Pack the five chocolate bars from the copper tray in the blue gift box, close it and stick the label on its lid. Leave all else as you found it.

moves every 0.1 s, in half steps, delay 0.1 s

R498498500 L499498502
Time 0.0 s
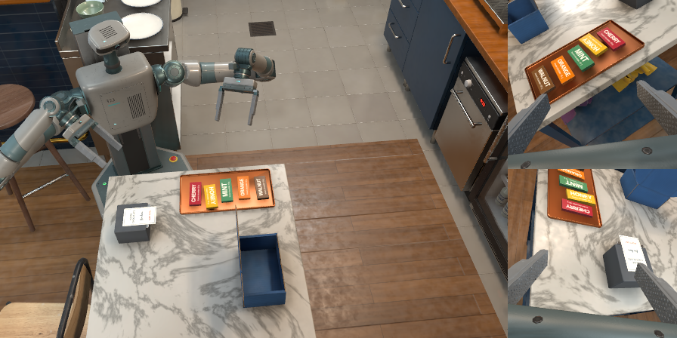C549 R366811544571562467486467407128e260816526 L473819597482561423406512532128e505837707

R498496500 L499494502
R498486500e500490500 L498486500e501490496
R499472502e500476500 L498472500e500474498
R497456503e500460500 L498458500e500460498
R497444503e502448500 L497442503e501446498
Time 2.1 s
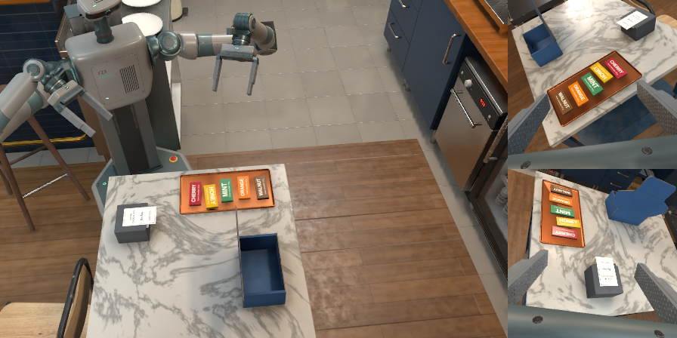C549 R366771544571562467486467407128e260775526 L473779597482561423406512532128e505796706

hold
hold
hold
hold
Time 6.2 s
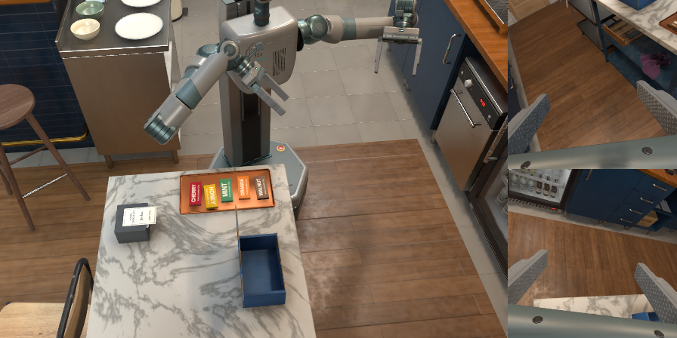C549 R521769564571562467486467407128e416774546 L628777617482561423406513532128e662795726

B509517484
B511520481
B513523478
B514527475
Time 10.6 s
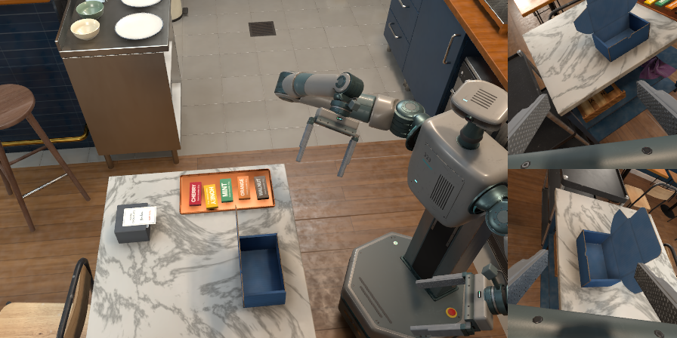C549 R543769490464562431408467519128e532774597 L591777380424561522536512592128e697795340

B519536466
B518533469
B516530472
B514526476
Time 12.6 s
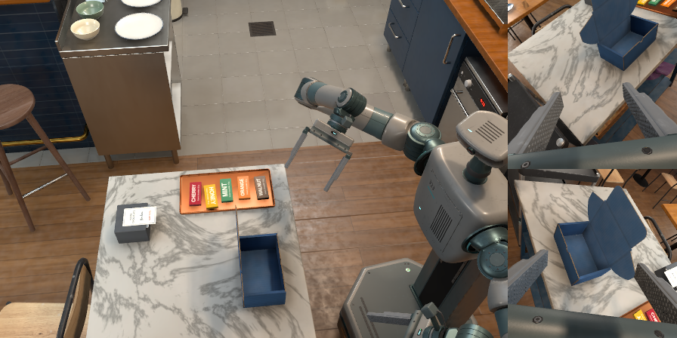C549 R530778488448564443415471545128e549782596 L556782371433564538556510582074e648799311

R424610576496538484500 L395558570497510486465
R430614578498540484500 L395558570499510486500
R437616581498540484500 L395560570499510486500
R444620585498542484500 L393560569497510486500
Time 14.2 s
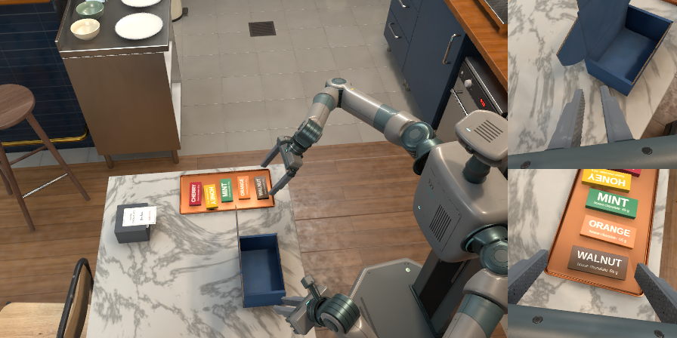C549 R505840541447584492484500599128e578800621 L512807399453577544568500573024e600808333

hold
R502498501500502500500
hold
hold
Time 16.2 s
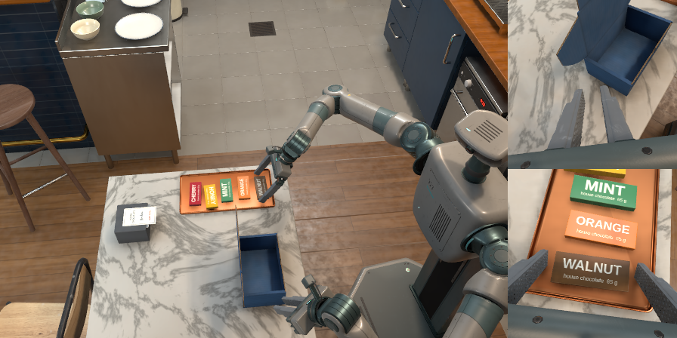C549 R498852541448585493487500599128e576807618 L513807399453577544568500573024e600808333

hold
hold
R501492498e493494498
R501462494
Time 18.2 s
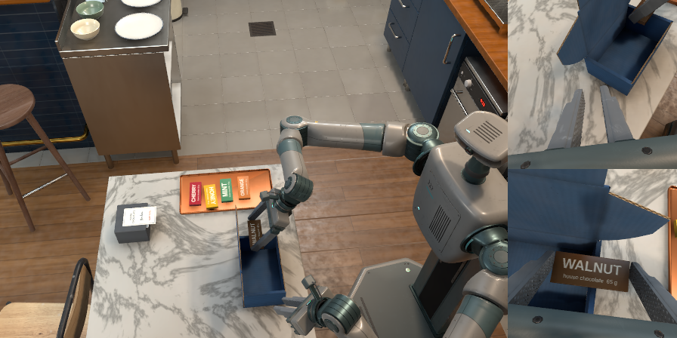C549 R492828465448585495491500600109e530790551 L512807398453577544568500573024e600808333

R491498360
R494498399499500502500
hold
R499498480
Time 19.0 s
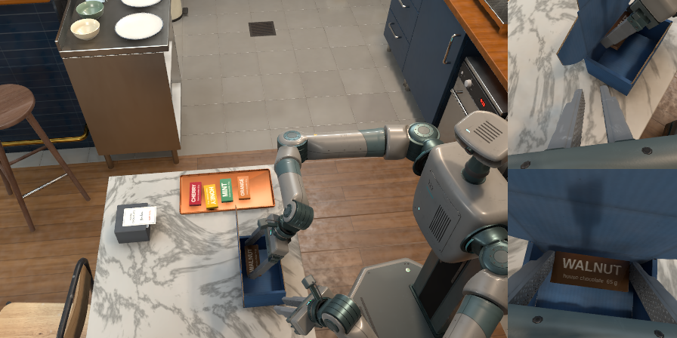C549 R490828446447585495491500600109e528787533 L513807398453577544568500573024e600808333

hold
R501498506
hold
hold
hold
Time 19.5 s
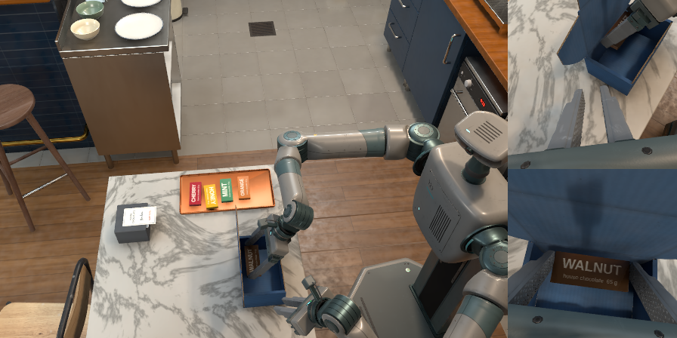C549 R490828446447585495491500600109e528787533 L513807398453577544568500573024e600808333

hold
R497538503
R490578502
R486614501
R486622501
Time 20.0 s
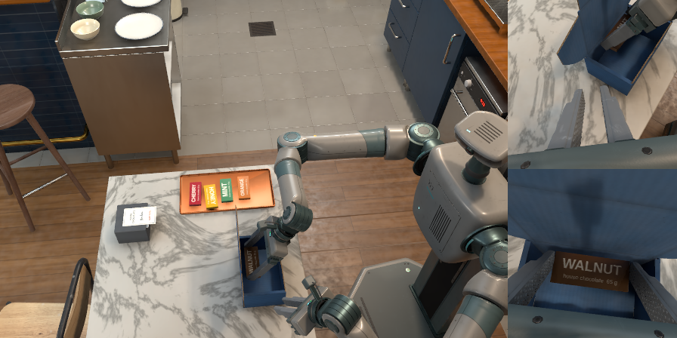C549 R489835446447585495491500600109e528793534 L513807398453577544568500573024e600808333

R490602502500500500500
R497574503500500500515
R500540502
hold
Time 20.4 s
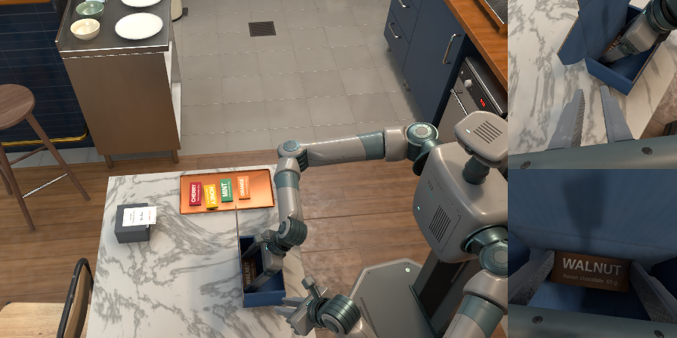C549 R487851446447585495491500600124e530801534 L513807398453577544568500573024e600808333

hold
hold
hold
hold
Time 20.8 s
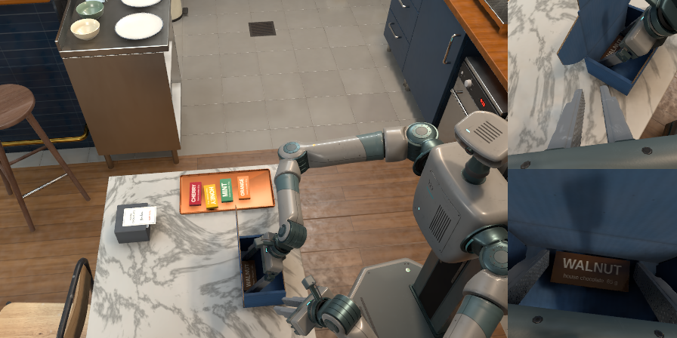C549 R487853446447585495491500600124e530802534 L513807398453577544568500573024e600808333

R511452504
R522406505
R530368505
R534362514
R525394552e495440540
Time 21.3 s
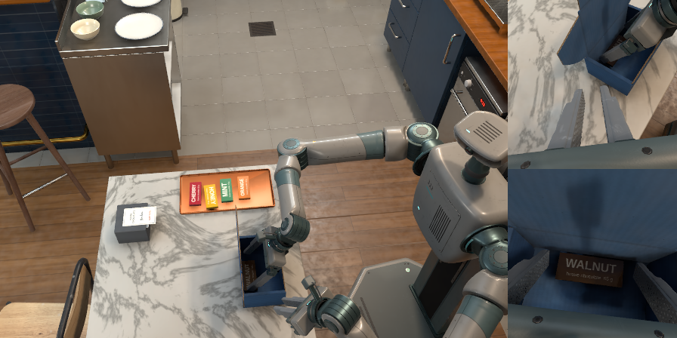C549 R490839447447585495491500600124e528793534 L513807398453577544568500573024e600808333

R513432596501500498500
R503468631
R498484646499502496500
R499494650
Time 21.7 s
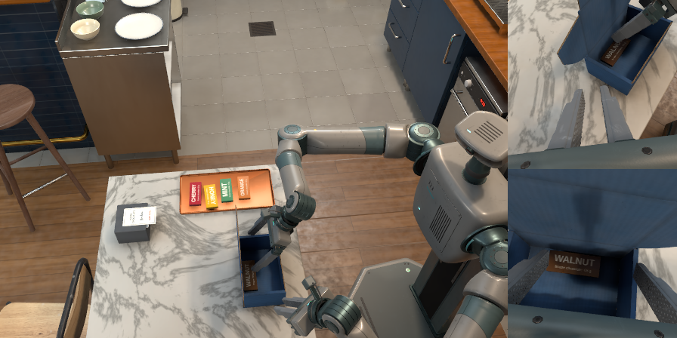C549 R492828461448585495491500600124e529788550 L513807398453577544568500573024e600808333

R497500651
R495506651501502498500
R495512649
R492518648e558502632
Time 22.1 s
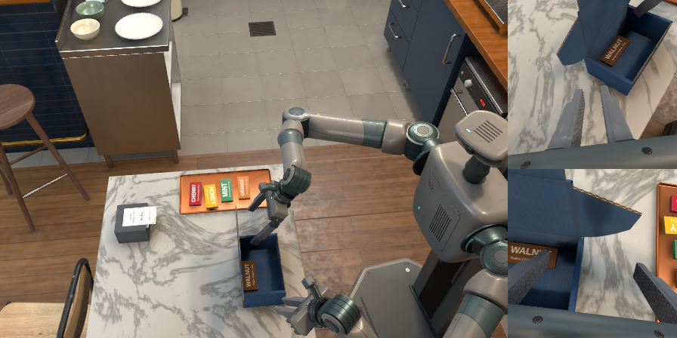C549 R492828485449586495492500600124e536790573 L513807398453577544568500573024e600808333

R492524648
R492526648
R492528648
R492528648501502498500
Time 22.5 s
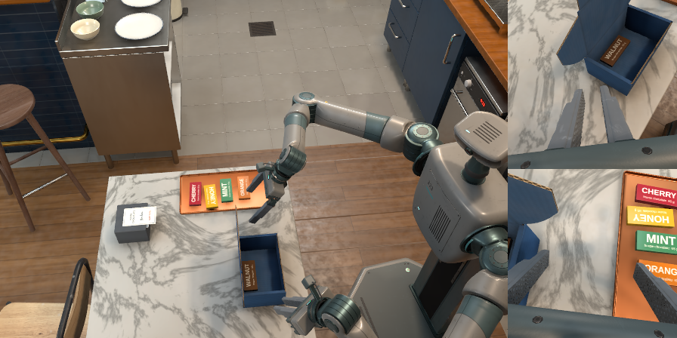C549 R490832508449586496492500600124e548790594 L513807398453577544568500573024e600808333

R492530648
R492530646e591498597
R492530640e588492586
R495520600
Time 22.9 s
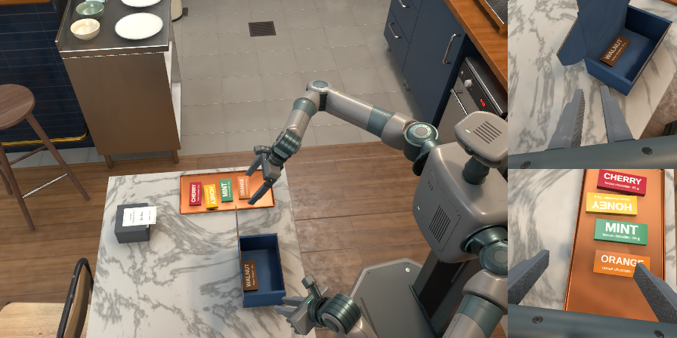C549 R488837532450587496493500600124e563791611 L512807398453577544568500573024e600808333

R499510558500500500500
hold
hold
hold
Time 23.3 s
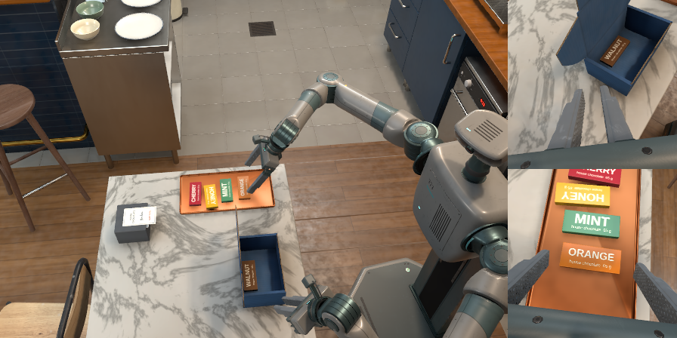C549 R488840542450587496493500600124e568790615 L512807398453577544568500573024e600808333

hold
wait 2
R503496497
hold
L502498500
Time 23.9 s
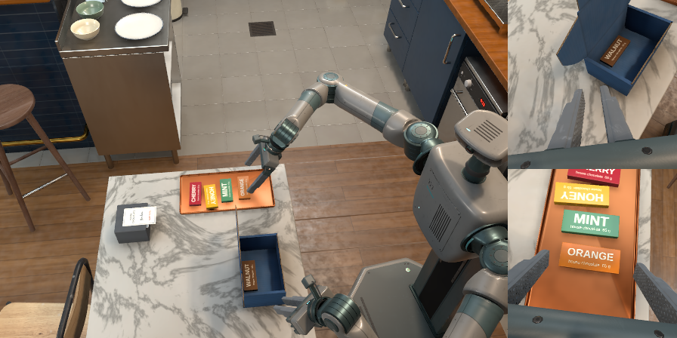C549 R488840542450587497493500600124e568790615 L512807399453577544568500573024e600808333

hold
hold
R481536496
R459572493
R455582492
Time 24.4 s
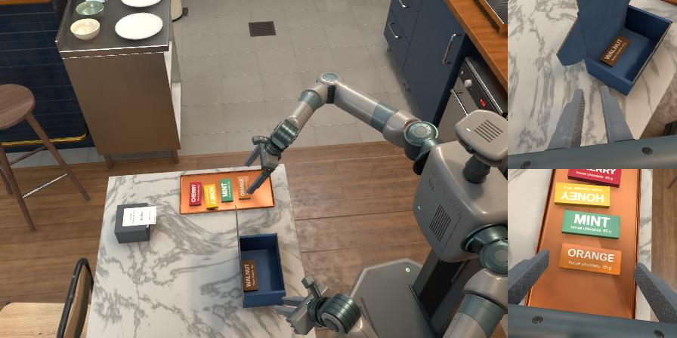C549 R486844541450587496493500600124e567792614 L513807398453577544568500573024e600808333

R464566496
R481536498
hold
hold
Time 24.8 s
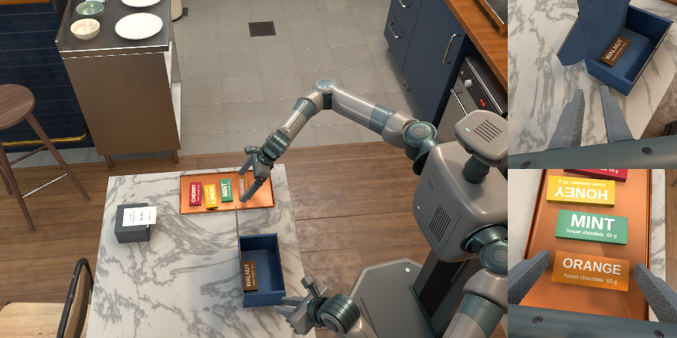C549 R481852541450587496493500600124e565795612 L512807399453577544568500573024e600808333

R500498500500500500482
hold
hold
hold
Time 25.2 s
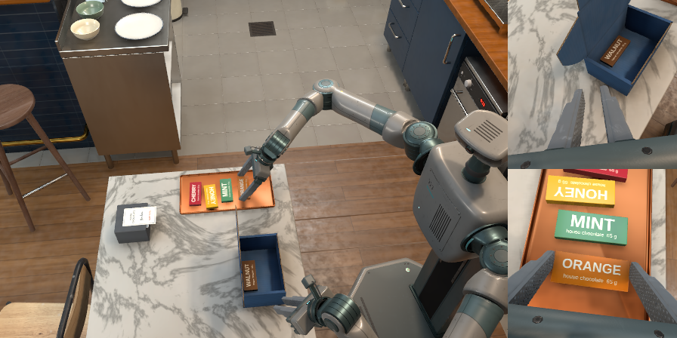C549 R481853541451587496493500600109e565795612 L512807398453577544568500573024e600808333

R501492498
R502462493
R506430482
R513416450
R520422413e445480449
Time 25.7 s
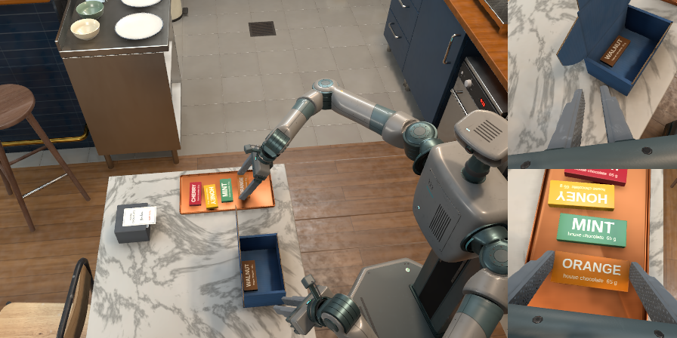C549 R481846539450587496493500600109e563793611 L512807399453577544568500573024e600808333

R525436381e427484427
R528446366
R530452359500498500500
R532454357
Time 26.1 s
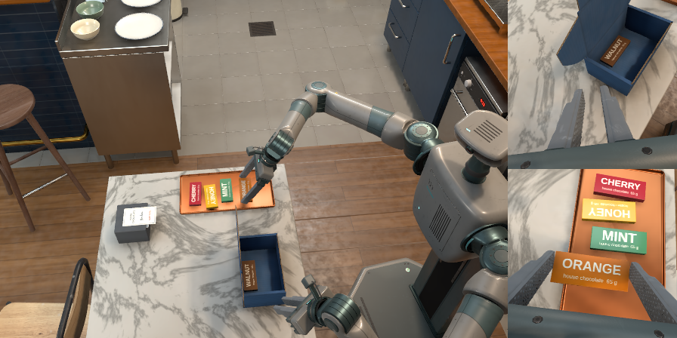C549 R484837521451587496493500600109e551791598 L512807398453577544568500573024e600808333

R532456357
R532462357e428488379
R531468355e432486372
R533476354500498500500e439488366
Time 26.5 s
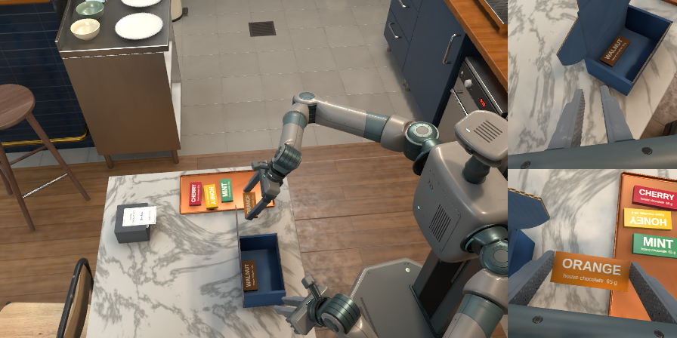C549 R489830498451587496492500600109e539789579 L512807398453577544568500573024e600808333

R534484352e446492361
R537490353
R537494353
R537496353e469470363
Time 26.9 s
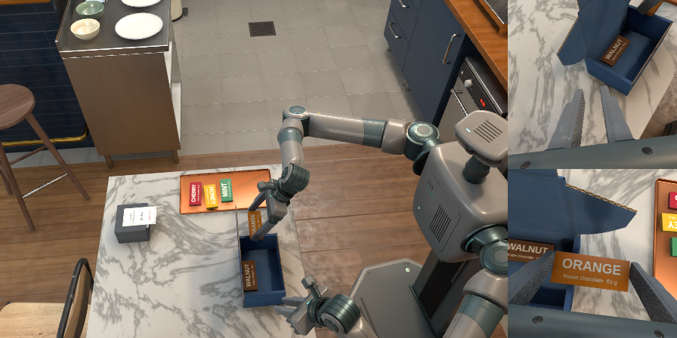C549 R494828475451587496491500600109e531788557 L512807398453577544568500573024e600808333

R537498353e477468362
R535498362e486472364
R528498401e493488401 Le497506505
R516498445
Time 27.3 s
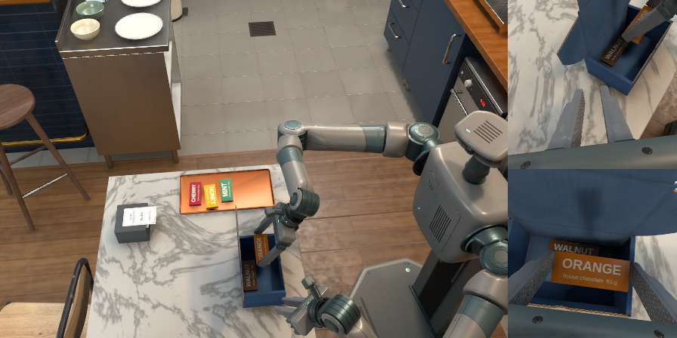C549 R499828451451587496491499600109e528783536 L512807398453577544568500573024e600808333

hold
hold
hold
hold
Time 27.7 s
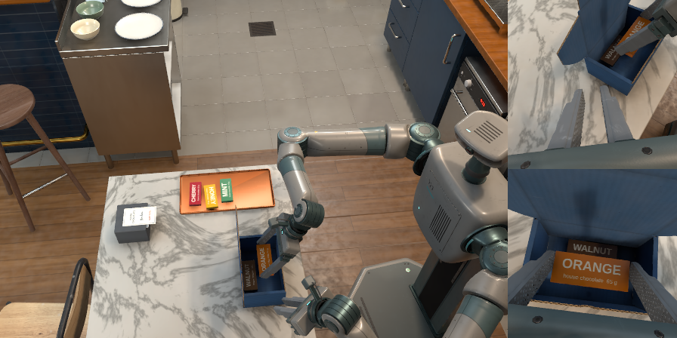C549 R500828447451587496491500600109e528783533 L512807398453577544568500573024e600809334

hold
hold
R501498504
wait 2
R501540504
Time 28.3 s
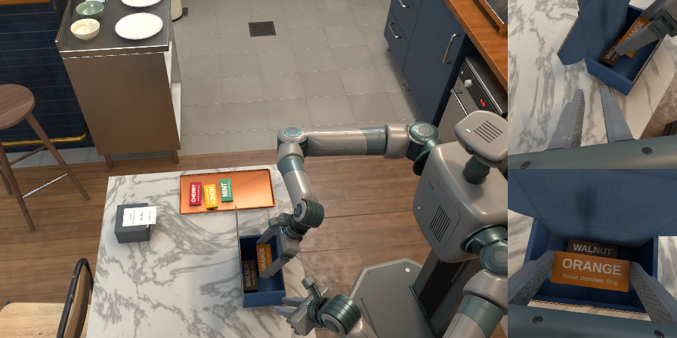C549 R500828447451587496491500600109e528783534 L512807398453577544568500573024e600809334

R501580504
R501616506
R499622506
R501602504
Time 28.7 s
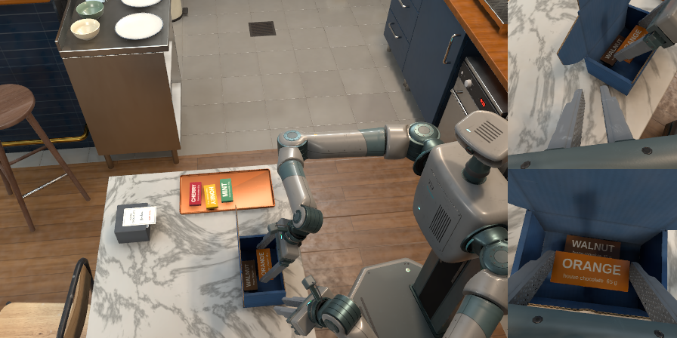C549 R500841447451587496491500600109e528792535 L512807398453577544568500573024e600809334

R503572503500498500515
R502540501
hold
hold
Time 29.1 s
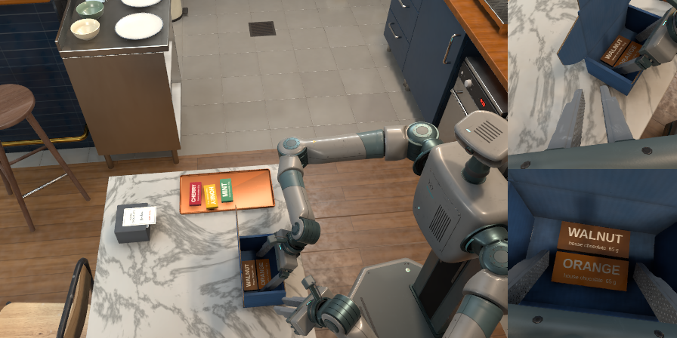C549 R500852448451587496491500600124e529798535 L513807398453577544568500573024e600809334

hold
hold
hold
R502454501
R502412501
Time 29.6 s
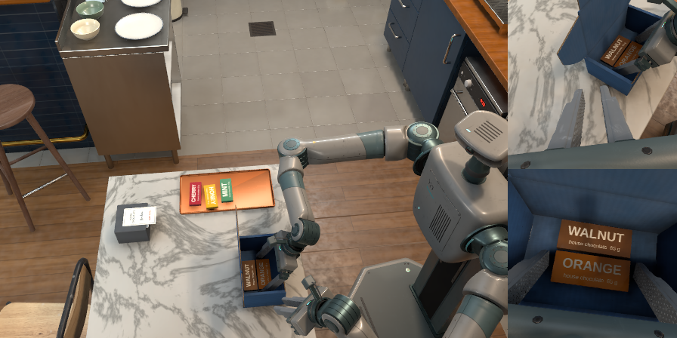C549 R500853447451587496491500600124e529798535 L512807398453577544568500573024e600809334

R502374501e491424496
R502368508
R493388539499500502500
R485418576
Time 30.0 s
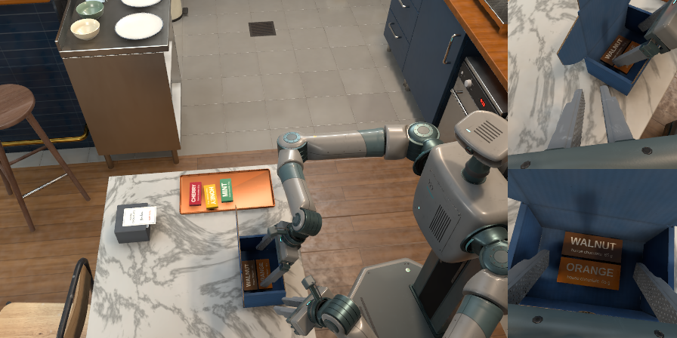C549 R500835448451587495490500600124e528786536 L513807398453577544568500573024e600809334

R477446608499500504500
R473462626499500504500
R472468632
R470472633499500504500
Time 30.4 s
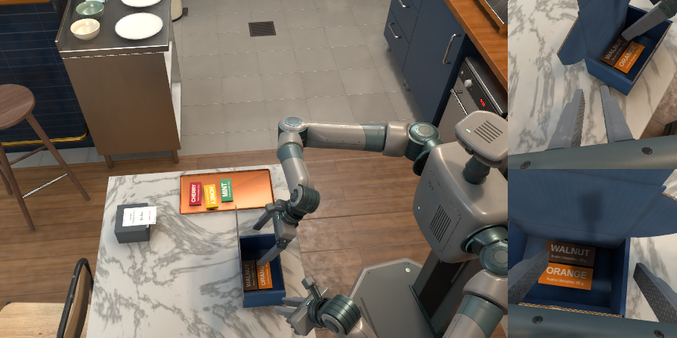C549 R496826464449586495490500600124e530783554 L512807398453577544568500573024e600809334

R469480635501500504500
R467490635501500506500e542498626
R464502634e548504622
R464514632e555510618 Le493506506
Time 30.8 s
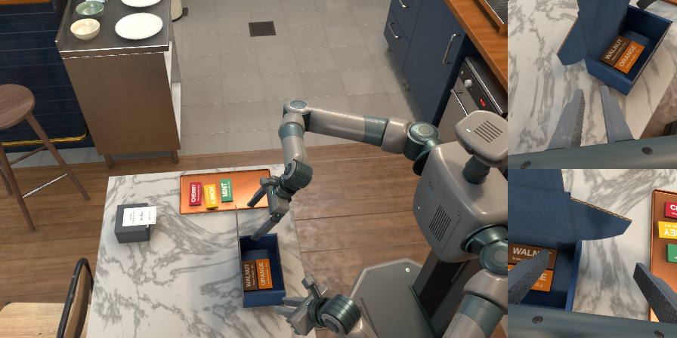C549 R490823485447584495490500599124e536782575 L512807398453577544568500573024e600809334

R461526631499500502500e560518613
R460534627
R460540627501500504500
R460546625501500504500
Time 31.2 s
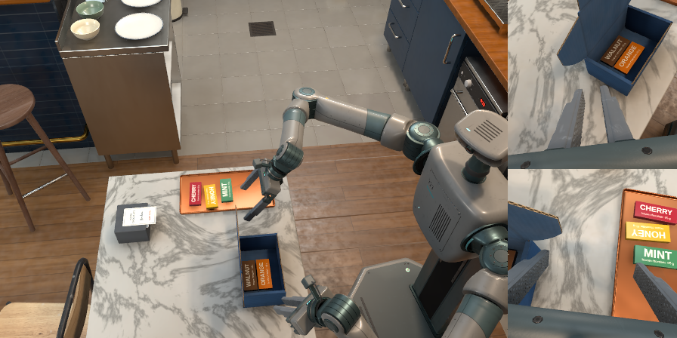C549 R484827506446584494490501599124e546785592 L512807398453577544568500573024e600808334

R458546623501500504500
R458546623
R458546623501500504500
R460542617
